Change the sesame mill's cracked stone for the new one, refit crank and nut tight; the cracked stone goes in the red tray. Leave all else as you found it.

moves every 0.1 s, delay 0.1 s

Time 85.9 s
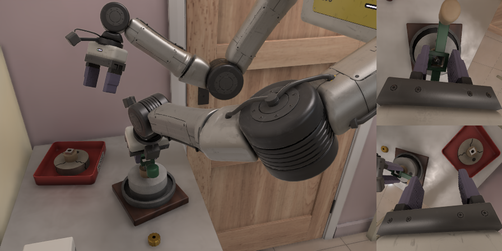C530 R441585442475588460416500555062e524585460 L472620417481588544592500539034e532554339

L500502499500501500500
L500504499
L500505500
L500505500
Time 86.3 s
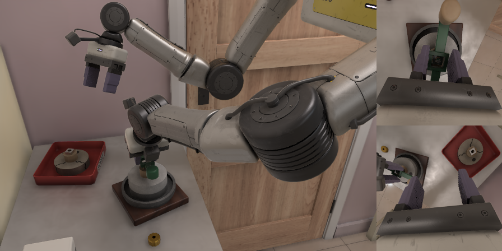C530 R441585442475588460416500555062e524585460 L472621417482588544592500538034e532554339

L500505500
L500505500
L500505500
L500505500
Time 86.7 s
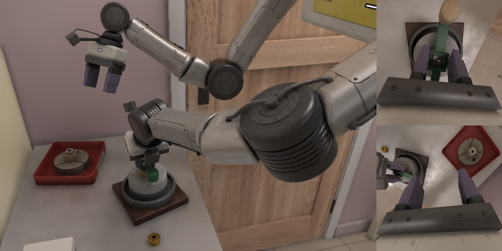C530 R441585442475588460416500555062e524585460 L472624417482588544592500538034e532555340

hold
hold
hold
L500500500500500500513
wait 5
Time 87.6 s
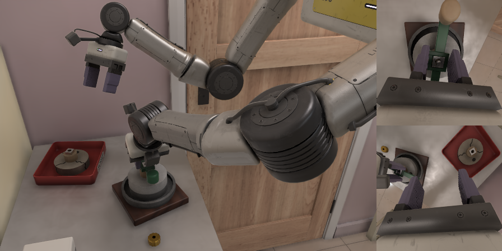C530 R441585442475588460416500555062e524585460 L472624417482588544592500538034e533556340

hold
hold
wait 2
L500494500
L500487500
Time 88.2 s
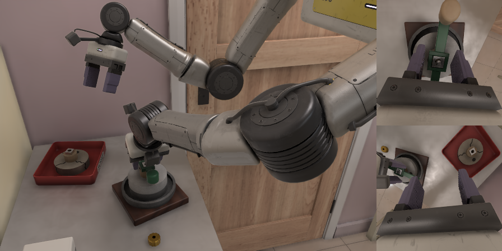C530 R441585442475588460416500555062e524585460 L472625417482588544592500538047e533556340

L500476497500497499500
L501471494500493496500e494483486
L501476489500487493500
L502487486500482490500
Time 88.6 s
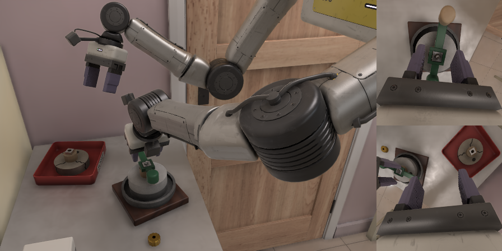C530 R441585442475588460416500555062e524585460 L472616416482588543591498542047e531551336

L504496482500478488500
L504499481499476487500
L504501480499475487500
L504501481499475488500
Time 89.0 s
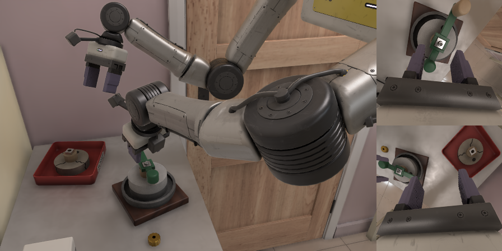C530 R441585442475588460416500555062e524585460 L473613409484591538573485567047e532549331

L504501481499475489500
L503501481499474489500
L503501481499474489500
L504501480498474490500
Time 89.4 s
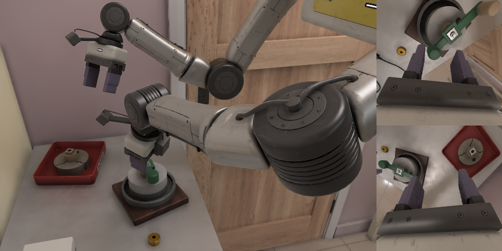C530 R441585442475588460416500555062e524585460 L475613401486594532541476588047e534550327

L504502481498475490500
L504503482498474491500
L503504482498474491500
L503504482497474492500
